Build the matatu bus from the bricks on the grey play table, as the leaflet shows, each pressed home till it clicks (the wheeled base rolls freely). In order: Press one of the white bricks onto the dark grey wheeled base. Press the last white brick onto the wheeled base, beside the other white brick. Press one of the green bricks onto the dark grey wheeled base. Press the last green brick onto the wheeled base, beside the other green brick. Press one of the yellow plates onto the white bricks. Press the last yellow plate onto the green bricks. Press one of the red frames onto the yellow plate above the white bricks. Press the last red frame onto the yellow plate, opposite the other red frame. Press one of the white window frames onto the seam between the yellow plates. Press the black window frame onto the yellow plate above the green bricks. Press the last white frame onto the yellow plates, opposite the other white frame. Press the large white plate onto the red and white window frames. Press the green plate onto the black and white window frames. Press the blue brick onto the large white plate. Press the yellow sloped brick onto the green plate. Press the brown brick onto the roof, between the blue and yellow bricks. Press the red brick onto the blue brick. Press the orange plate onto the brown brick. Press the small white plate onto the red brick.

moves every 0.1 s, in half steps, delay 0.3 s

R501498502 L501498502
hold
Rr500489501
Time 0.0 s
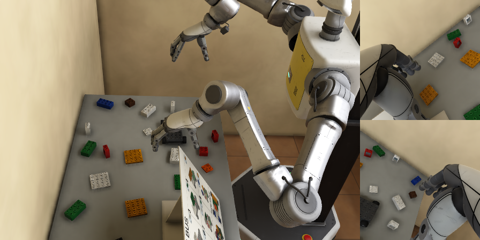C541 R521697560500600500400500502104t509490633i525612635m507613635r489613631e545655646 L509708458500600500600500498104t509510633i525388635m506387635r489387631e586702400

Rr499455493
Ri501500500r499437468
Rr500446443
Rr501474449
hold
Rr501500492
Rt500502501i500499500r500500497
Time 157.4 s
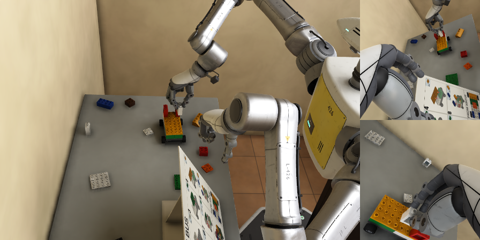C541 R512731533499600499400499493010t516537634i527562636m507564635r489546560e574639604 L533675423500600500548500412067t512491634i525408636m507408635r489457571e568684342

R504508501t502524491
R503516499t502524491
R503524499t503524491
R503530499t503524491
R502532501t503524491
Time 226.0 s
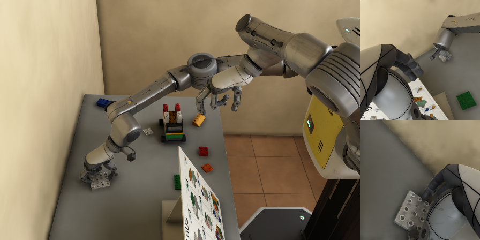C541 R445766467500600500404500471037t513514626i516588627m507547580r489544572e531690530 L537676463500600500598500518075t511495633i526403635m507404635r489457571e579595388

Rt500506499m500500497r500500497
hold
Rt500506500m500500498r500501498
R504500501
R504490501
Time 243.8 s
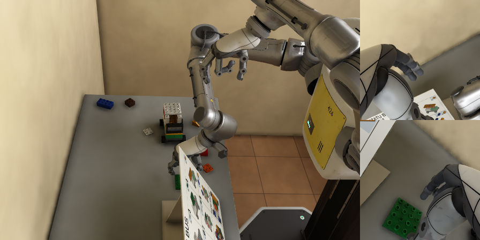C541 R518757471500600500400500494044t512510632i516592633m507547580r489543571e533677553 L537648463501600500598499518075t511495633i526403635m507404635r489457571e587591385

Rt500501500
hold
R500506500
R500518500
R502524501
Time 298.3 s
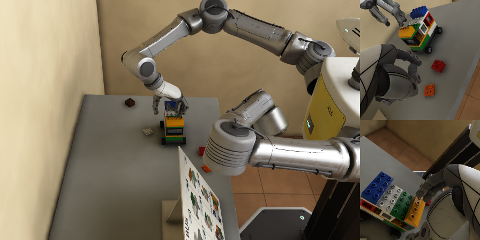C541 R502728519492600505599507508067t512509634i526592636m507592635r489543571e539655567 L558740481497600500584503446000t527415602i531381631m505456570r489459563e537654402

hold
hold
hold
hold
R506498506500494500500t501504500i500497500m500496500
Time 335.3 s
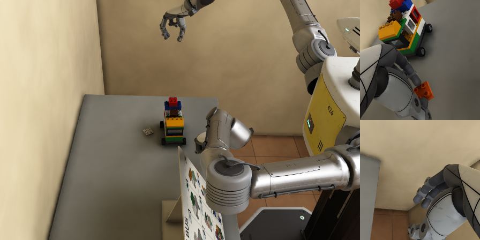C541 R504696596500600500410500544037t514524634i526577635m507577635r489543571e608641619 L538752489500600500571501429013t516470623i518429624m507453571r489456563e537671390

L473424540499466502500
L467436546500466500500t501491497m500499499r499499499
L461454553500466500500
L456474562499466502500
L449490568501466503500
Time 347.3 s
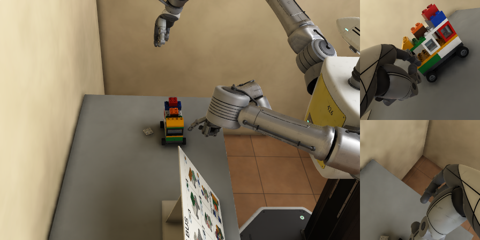C541 R489694574483582445476551583022t515524622i517577623m506547580r489543571e586636609 L539754514466594497594534497000t527415602i531382631m505456570r489459563e543668454

R489514480486530491500
R489514480487530490500
R491516482488532490500
R491516482488532490500
R491514482488532490500e474502483
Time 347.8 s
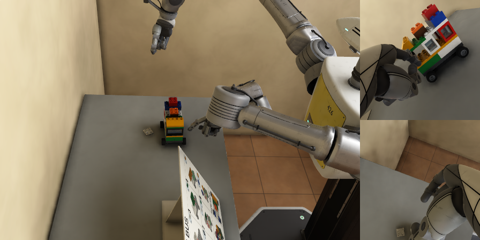C541 R484699568471574440507564576025t515522622i517580623m507547580r489543572e580638607 L539754514466594497594534497000t527415602i531382631m505456570r489459563e543668454

R493516483488532490500
R493516481489532488500
R493518481489532488500
R493516483491528489500
R497508489495518494500
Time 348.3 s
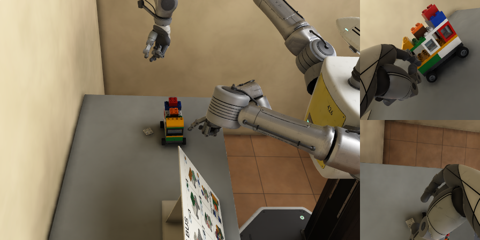C541 R481703564460571442535570562025t515522622i517580623m507547580r489543572e574638603 L539754514466594497594534497000t527415602i531382631m505456570r489459563e543668454

hold
R505498497500500500500
hold
R501498498500502500500
R499506491497514495500
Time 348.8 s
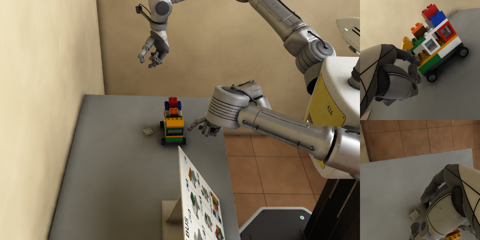C541 R479707561454571447552570548025t515522622i517580623m507547580r489543572e570640601 L539754514466594497594534497000t527415602i531382631m505456570r489459563e543668454

R497514484493526489500
R495518482492530487500
R495518482492532487500
R497518482494532486500
R500518481494532486500
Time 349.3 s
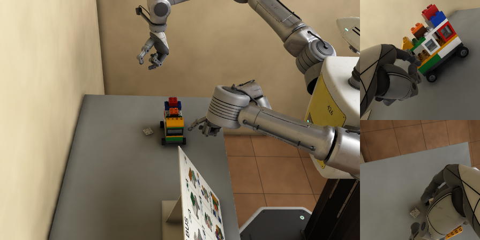C541 R478709560451571450559569541025t515522622i517580623m507547580r489543572e568641600 L539754514466594497594534497000t527415602i531382631m505456570r489459563e543668454

R500520481494532486500
R499520483494532486500e477508480
R500518481494530486500
R500516479494530486500
R502520480497532484500
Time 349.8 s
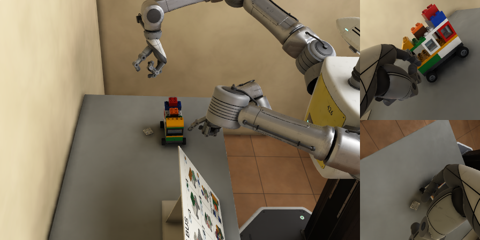C541 R477714556448575459576563518025t515522622i517580623m507547580r489543572e562644596 L539754514466594497594534497000t527415602i531382631m505456570r489459563e543668454

R502520482497532484500
R502518480497530484500
R504518480497530482500
R505518478497530482500
R505518478497530482500
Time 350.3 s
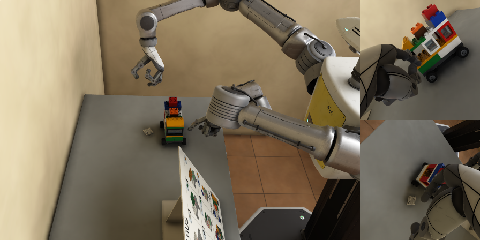C541 R476721552449582472586549488025t515522622i517580623m507547580r489543572e557646591 L539754514466594497594534497000t527415602i531382631m505456570r489459563e543668454

R507518477497530482500
R507518477498530480500
R505516476498530480500
R505516476500530481500
R507518477500530481500
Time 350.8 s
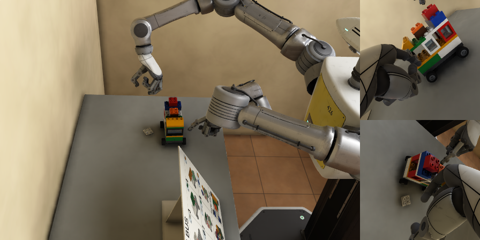C541 R477727547458589484586534462025t515522622i517580623m507547580r489543572e552650587 L539754514466594497594534497000t527415602i531382631m505456570r489459563e543668454

R510518476500528481500
R510516476500528481500
R508514473500528479500
R508514475500528479500
R508516473502528480500e482516476
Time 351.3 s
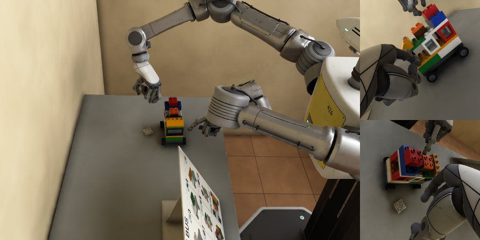C541 R479732542470595492578519440025t515522622i517580623m507547580r489543572e548654583 L539754514466594497594534497000t527415602i531382631m505456570r489459563e543668454

R508516473502528480500
R508520475502526482500
R508538481500520485500
R507558485499512489500
R504576493500506494500
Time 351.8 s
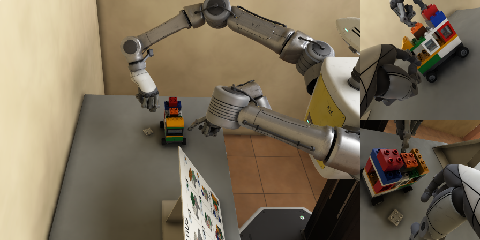C541 R481738535491600499560505420025t515522622i517580623m507547580r489543572e544658578 L539754514466594497594534497000t527415602i531382631m505456570r489459563e543668454

R503580497
R503564499
R503542497
R503518499
hold
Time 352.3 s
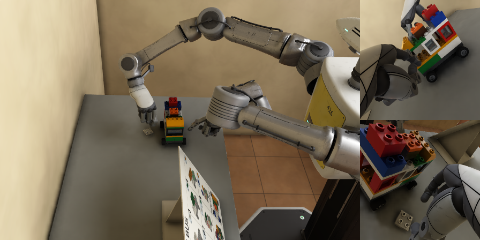C541 R482754532500600500551500414025t515522622i517580623m507547580r489543572e541670575 L539754514466594497594534497000t527415602i531382631m505456570r489459563e543668454

hold
hold
hold
R505510497
R508522496
R506524495
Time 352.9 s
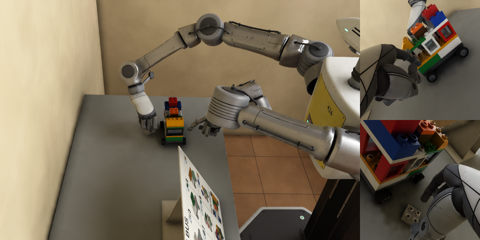C541 R482760532500600500551500414025t515522622i517580623m507547580r489543572e540674574 L539754514466594497594534497000t527415602i531382631m505456570r489459563e543668454

R503518497
R503510499
hold
R503498499
hold
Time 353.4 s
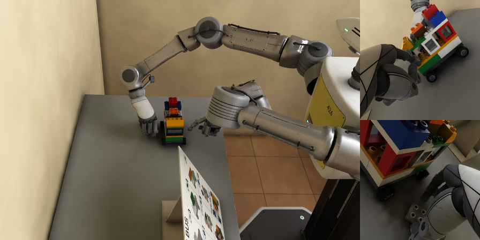C541 R483765531500600500551500414025t515522622i517580623m507547580r489543572e540677573 L539754514466594497594534497000t527415602i531382631m505456570r489459563e543668454

hold
R503498499500502500500t500504500i500497500
Rt501505500i500495500
Rt501505500
Rt501505500i501496500
Rt501504500i501496500
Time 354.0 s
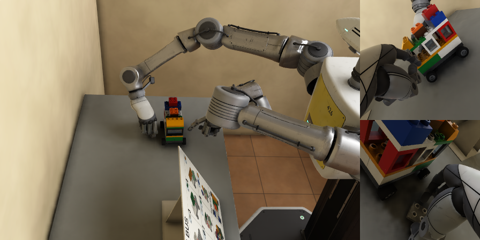C541 R483766532500600500550500414022t515524622i517578623m507547580r489543572e540678573 L539754514466594497594534497000t527415602i531382631m505456570r489459563e543668454

Rt501505500i501496500
Rt501505500i500496500
Rt500501500i499498500
Rt500502499i500498499m500500499r500500499
Rt500505498i501495498m500500497r500500497
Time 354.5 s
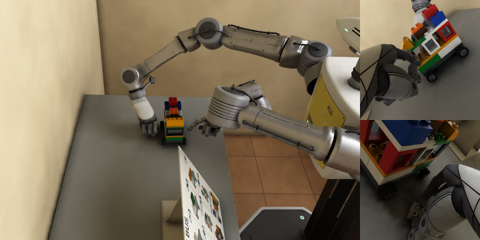C541 R483766532500600500550500414013t516531622i518572623m507547580r489543572e540678573 L539754514466594497594534497000t527415602i531382631m505456570r489459563e543668454

Rt500508497i501493497m500500496
Rt500508498r500500497
R503496499t500508498i501492498m500500497r500500497
R503486499t500508498m500500497r500500497
R503472499t500508498m500500497r500500497
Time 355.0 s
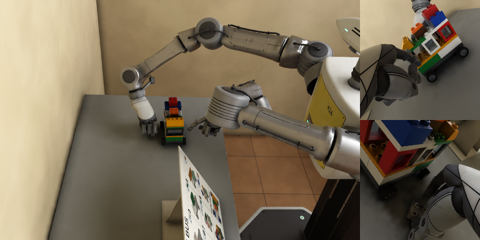C541 R483766532500600500550500414012t516531622i518572623m507547577r489543569e540678573 L539754514466594497594534497000t527415602i531382631m505456570r489459563e543668454

R503452499t500508498i501492497m500500497r500501497
R503436497e502458501
R503426499t500508498m500500497r500501497
R503422499t500508498m500500497r500501497
R503422499t500508498m500500497
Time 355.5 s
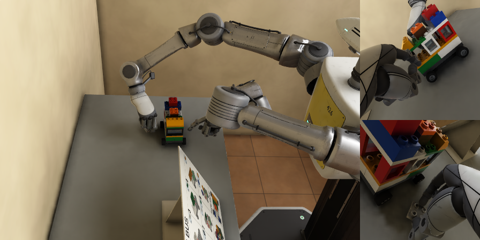C541 R483759532500600500550500414012t516531622i518571624m507547573r489544564e541674575 L539754514466594497594534497000t527415602i531382631m505456570r489459563e543668454

R503422499t500508498m500501498r500501498
R503422497t500508497m500501498r500502499
R503422497t500508497m500501499
R504432499501494498500t500508497m500501499
R506446500501488498500t500508498
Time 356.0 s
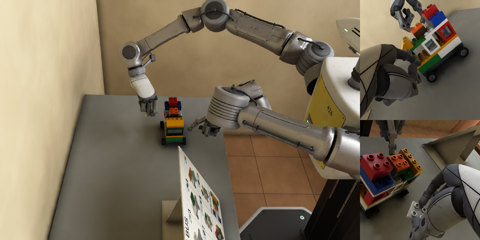C541 R483738532499600500550500413012t516531623i518571624m507548569r489546561e543660577 L539754514466594497594534497000t527415602i531382631m505456570r489459563e543668454

R508468500500478500500t500508498
R510484501502470501500t500508498
R512494502503466499500t500508498
R515496500501462498500t500508498
R514498502500462500500t500508498e486504472
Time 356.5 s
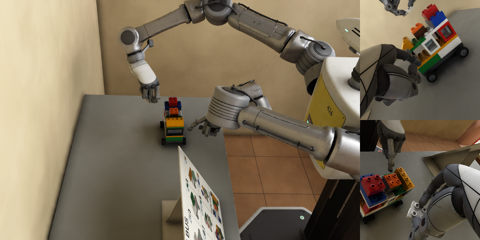C541 R484725532500600500560500420013t516531623i518571624m507549567r489547560e544653576 L539754514466594497594534497000t527415602i531382631m505456570r489459563e543668454

R514498502502464501500t500508497e487500473
R514498502503464499500t500508497e484504470
R514498502501462498500t500508497
R512498502500462500500t500508498
R514498502500464500500t500508498
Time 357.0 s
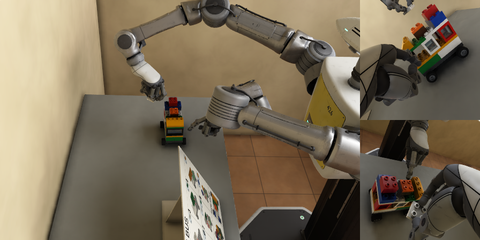C541 R487724533500600500584500446013t516531623i518571624m507549567r489547560e541652570 L539754514466594497594534497000t527415602i531382631m505456570r489459563e543668454

R514498502502464501500t500508498
R515498500502464501500t500508497
R515498500501462498500t500508497
R514498502501466498500t500508497
R510496501502478501500t500508498
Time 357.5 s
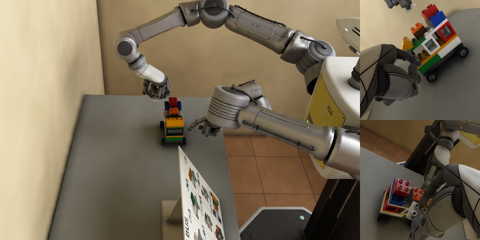C541 R490724534500600500597500475013t516531623i518571624m507549567r489547560e540651566 L539754514466594497594534497000t527415602i531382631m505456570r489459563e543668454

R504496499t500508498
Rt500508498
Rt500508498
R503498499500498500500t500508498
R508498500500486500500t500508497
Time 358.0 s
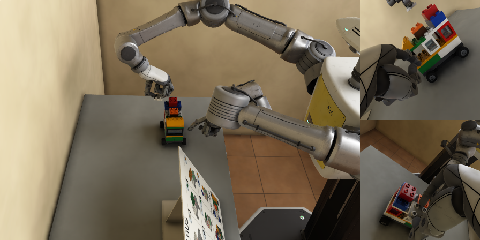C541 R492724535500600501600500499013t516531623i518571624m507549567r489547560e539649564 L539754514466594497594534497000t527415602i531382631m505456570r489459563e543668454

R512498502500472500500t499508497
R514496502500464500500t499508497
R514496502501462498500t499508498e500486485
R514498502501462498500t499508498
R514498502502462501500t499508498
R514498502502464501500t499508497
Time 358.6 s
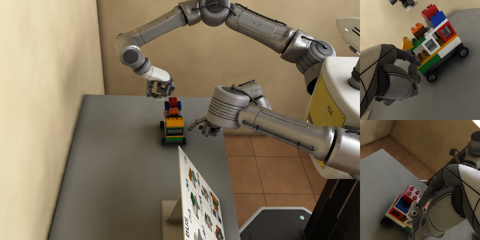C541 R494724536500600500599500516013t516531622i518571624m507549567r489547560e540647563 L539754514466594497594534497000t527415602i531382631m505456570r489459563e543668454

R514496502500464500500t499508497
R514498502500462500500t499508497
R514498502500462500500t499508498
R514496502501464498500t499508498
R512496502503464499500t499508498
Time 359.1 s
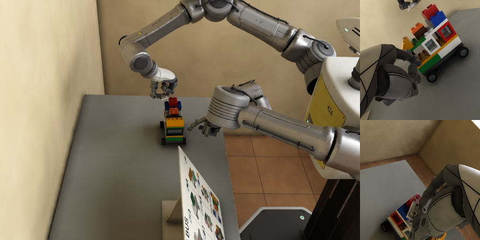C541 R497724537500600500587500550013t516531622i518571624m507549567r489547560e541642562 L539754514466594497594534497000t527415602i531382631m505456570r489459563e543668454

R512498502502464501500t499508498e506482495
R514498502500462500500t499508497
R514496502500462500500t499508497
R514496502500464500500t499508497
R514498502500464500500t499508498
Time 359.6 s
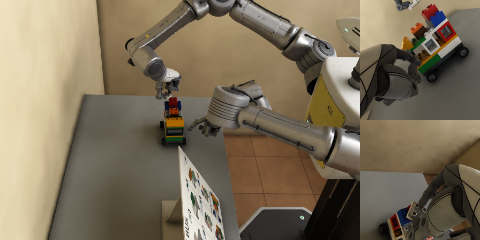C541 R500724538500600501564499577013t516531623i518571624m507549567r489547560e543637563 L539754514466594497594534497000t527415602i531382631m505456570r489459563e543668454

R514498502500464500500t499508498
R514496502500464500500t499508498
R514498502500464500500t499508497
R512498502501462498500t499508497
R512498502500464500500t499508497
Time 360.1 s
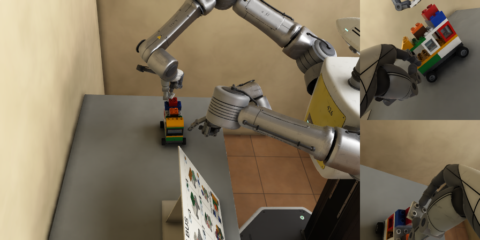C541 R503724539500600500533500594013t516531623i518571624m507549567r489547560e547632566 L539754514466594497594534497000t527415602i531382631m505456570r489459563e543668454

R512504502502468501500t499508498e510490507
R510510501502474501500t499508498e505494504
R506514500500484500500t499508498e499502502
R504514499500492500500t499508498
R504508499t499508497
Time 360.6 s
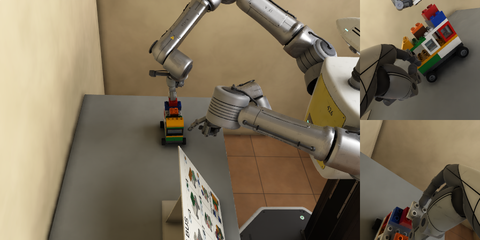C541 R506725540500600501500499600013t516531622i518571624m507549567r489547560e551629570 L539754514466594497594534497000t527415602i531382631m505456570r489459563e543668454

Rt499508497
R503498499t499508497
Rt499508498
Rt499508498 L501500498
R503498499501502504500t499508498 L495514496500498500500e493528487
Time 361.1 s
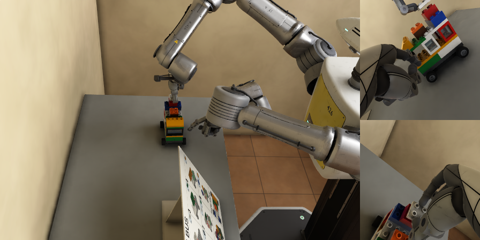C541 R507728540500600501492499600013t516531622i518571624m507549567r489547560e551629570 L539754514466594497594534497000t527415602i531382631m505456570r489459563e543668454

R502500501499504510500t499508497 L489528495e488552477
R502502501t499508497 L485534495e489562474
R503504499t499508497i502492496 L487532496e494554479
R503504497t499508498 L493520496e498536487
R503502497t498508498
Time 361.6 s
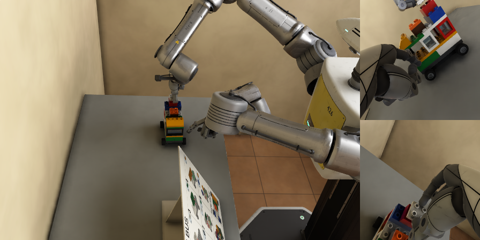C541 R506728541497600501494499600013t516531623i518571624m507549567r489547560e551629570 L538757514466594497594534498000t527415602i531382631m505456570r489459563e542673452

R504502499t498508498i501492497 L503500499
Rt499508497
R501500498t499508497 L500504500
R499498497t499508497 L499508497
Rt499508497 L499510497e501520496
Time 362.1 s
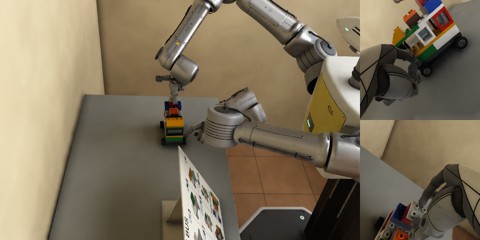C541 R507730541496600500494499600013t516530623i519571623m507549567r489547560e550629570 L535762513466594497594534498000t527415602i531382631m505456570r489459563e541680449

R503500499t498509497 L501510498e499524491
R503504499t498509498
R503508499t498508498
R503514499t498508498
R503518499t498509498 Li500502501
